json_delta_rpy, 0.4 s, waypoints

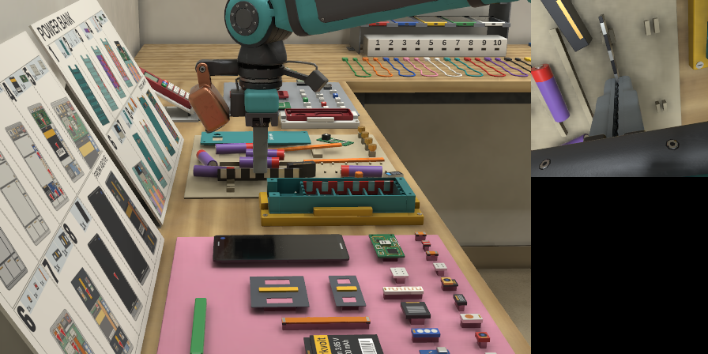R 831 -300 854, 0 0 -100, -23 97 0, 2. Camera 606 818 1208, 18 -93 -31, -98 -19 1

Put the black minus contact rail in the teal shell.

{"arm": {"position": {"x": -13.7, "y": 17.7, "z": 70.0}, "rotation": {"roll": 0.1, "pitch": 0.2, "yaw": -0.5}, "grip": 0.00}}
